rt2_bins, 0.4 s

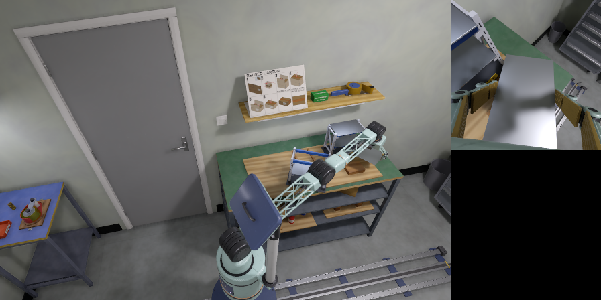R -1186 176 176, -40 -3 -92, -1 100 -3, 149. Base. Camera 530 604 1678, -47 -56 -68, -72 69 -8

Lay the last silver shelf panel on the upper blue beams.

0 128 128 156 128 128 128 52 128 128 128
